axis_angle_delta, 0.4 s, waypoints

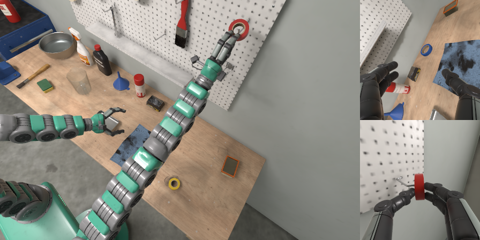R 940 -114 724, 78 9 62, -61 -7 79, 14, tips 0 -16 145, 12 15 146, -12 15 147. L 608 153 248, 86 -28 -43, -52 -47 -72, 89, tips 0 54 145, 12 -53 147, -12 -53 147. Camera 415 -352 1105, 41 31 -85, 70 -71 8

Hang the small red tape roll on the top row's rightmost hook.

right position: 1.3 0.3 -1.4; rotation: -0.03 -1.00 -0.04 1.9; gripper: 0.0; thumb: 0.0 1.1 -0.4; index: 0.0 -1.0 -0.4; middle: 0.0 -1.1 -0.4
left position: 0.0 0.0 0.0; gripper: 9.0; thumb: 0.0 -0.1 0.0; index: 0.0 0.0 0.0; middle: 0.0 0.0 0.0
